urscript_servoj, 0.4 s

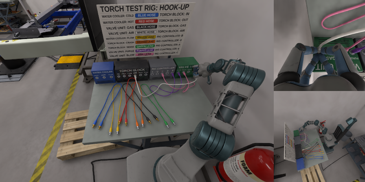R joints 61 -22 45 76 -30 21 -67, 703 -399 88, 69 4 -73, 47 73 49, 9, tips 0 -20 155, 18 0 154, 0 8 150, -9 0 150. Torso joints 578. Base. Head -6 49. Camera 17 155 687, 66 -7 -75, -10 -100 0
servoj([1.0653, -0.3801, 0.7823, 1.3331, -0.5250, 0.3674, -1.1671])
rq_move(241)
set_thumb([0.000, -0.020, 0.155])
set_index([0.018, 0.000, 0.154])
set_middle([0.000, 0.008, 0.150])
set_ring([-0.009, 0.000, 0.150])
set_torso([0.578])
set_base([0.000, 0.000, 0.0000])
set_head([-0.0998, 0.8487])

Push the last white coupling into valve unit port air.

servoj([1.0575, -0.3751, 0.7924, 1.3151, -0.5260, 0.3705, -1.1629])
rq_move(255)
set_thumb([0.000, 0.006, 0.139])
set_index([-0.019, 0.000, 0.127])
set_middle([0.000, -0.017, 0.129])
set_ring([0.018, 0.000, 0.129])
set_base([0.000, 0.000, 0.0003])
set_head([-0.1011, 0.8486])
